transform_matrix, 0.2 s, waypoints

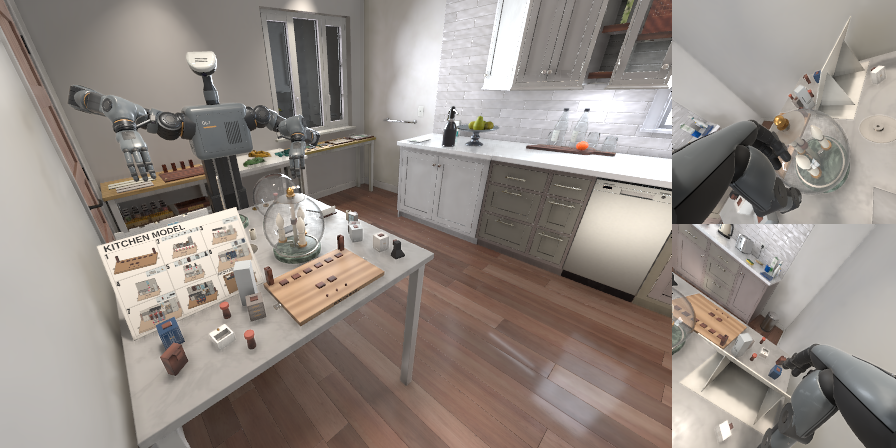R 514 -361 1286, 0 0 -100, 100 0 0, 96, tips 17 -13 122, 29 106 123, 6 107 125, -18 107 121. L 527 180 1170, 1 0 -100, -85 53 -1, 36, tips 17 -19 124, 26 -73 125, 6 -71 125, -13 -40 67. Base. Camera 1633 -355 1524, -74 49 -45, 57 82 -5
right matrix: 0.001 1.000 -0.001 0.514 1.000 -0.001 0.002 -0.361 0.002 -0.001 -1.000 1.286; gripper: 0.096; thumb: 0.017 -0.013 0.122; index: 0.029 0.106 0.123; middle: 0.006 0.107 0.125; ring: -0.018 0.107 0.121
left matrix: -0.530 -0.848 0.010 0.527 -0.848 0.530 -0.001 0.180 -0.005 -0.009 -1.000 1.170; gripper: 0.036; thumb: 0.017 -0.019 0.124; index: 0.026 -0.073 0.125; middle: 0.006 -0.071 0.125; ring: -0.013 -0.040 0.067
base: 0.000 0.000 0.000

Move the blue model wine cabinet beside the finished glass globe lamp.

right matrix: 0.001 1.000 0.000 0.514 1.000 -0.001 0.001 -0.361 0.001 0.000 -1.000 1.286
left matrix: -0.649 -0.760 0.004 0.513 -0.760 0.649 -0.009 0.181 0.004 -0.008 -1.000 1.144; gripper: 0.023; thumb: 0.018 -0.030 0.121; index: 0.025 -0.063 0.123; middle: 0.006 -0.064 0.123; ring: -0.013 -0.040 0.065
